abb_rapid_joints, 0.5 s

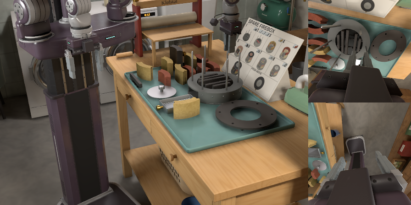R joints -13 8 21 126 0 24 13, 327 -124 304, 0 0 -100, 0 -100 0, 94. L joints 50 41 17 85 -1 36 26, 350 531 236, 0 0 -100, 96 -26 0, 24. Torso joints 919. Base. Camera 1486 -643 792, -74 50 -45, 58 81 -4
T_ROB_R: MoveAbsJ [-13.3,8.3,21.3,126.4,-0.1,24.1,13.3], vmax, fine, tool0;
T_ROB_R: g_MoveTo 94.0;
T_ROB_L: MoveAbsJ [49.5,40.8,17.2,85.5,-0.5,36.3,25.6], vmax, fine, tool0;
T_ROB_L: g_MoveTo 23.5;
Set_torso [919.0];
Set_base [0.0,0.0,0.0];

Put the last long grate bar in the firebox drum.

T_ROB_R: MoveAbsJ [-13.3,8.3,21.3,126.4,0.0,24.1,13.3], vmax, fine, tool0;
Set_base [11.2,-79.7,0.2];
